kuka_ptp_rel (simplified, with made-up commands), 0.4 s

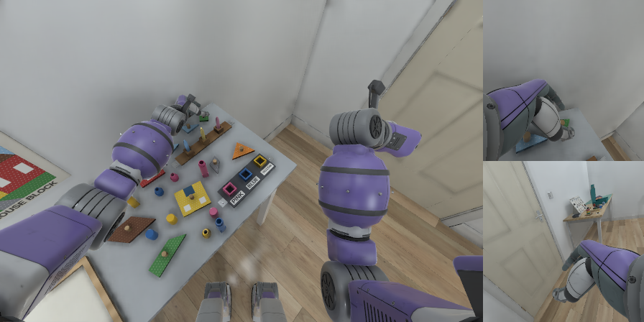R joints 20 0 3 116 -54 -92 117, 432 -381 191, 66 -38 -64, -50 -87 0, 26, tips 15 18 124, 15 75 126, 6 44 75, -10 40 66. L joints 44 17 -30 63 9 -31 83, 652 149 54, 43 -55 -71, -79 -62 0, 26, tips 15 -18 125, 15 -75 125, 6 -44 74, -10 -40 66. Torso joints 511. Base. Head 0 59. Camera 104 0 591, 52 0 -86, 0 -100 0

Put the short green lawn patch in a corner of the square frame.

R: PTP_REL {A1 0.07, A2 0.00, A3 0.00, A4 -0.10, A5 0.00, A6 0.01, A7 0.01}
R: GRIP(26.2)
L: PTP_REL {A1 -3.93, A2 -3.94, A3 5.23, A4 6.74, A5 -16.98, A6 -13.11, A7 11.72}
L: GRIP(26.7)
